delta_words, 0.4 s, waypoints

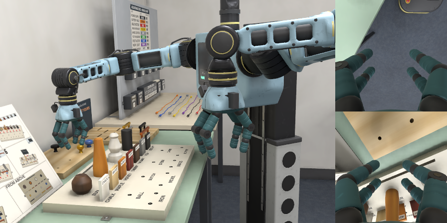R -338 323 1151, 0 100 0, 62 0 78, 37, tips 19 -27 131, 19 26 131, -19 27 131, -19 -27 131. L 111 225 723, 0 100 1, 92 0 39, 60, tips 18 38 131, 19 -38 131, -19 -38 131, -19 38 131. Base. Camera 1238, -1 19 98, 100 4 0

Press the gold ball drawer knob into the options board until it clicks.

R left 2 down 29 away 173 ccw 23 open 1t500500500i500500500m500500500r500500500 L away 1 tipaway 0t500500500i500499500m500500500r500500500 B500500500
